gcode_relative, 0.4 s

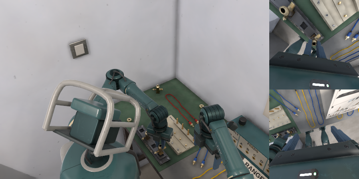R 413 -51 268, 0 0 -100, 0 -100 0, 110. L 342 185 93, 1 0 -100, 64 -77 0, 17. Base. Camera -5 -517 1096, 26 73 -64, 92 -39 -8

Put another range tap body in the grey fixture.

T2 G91 G1 X-0.2 Y-0.5 Z-4.2 A0.0 B0.0 C0.0 S8.7
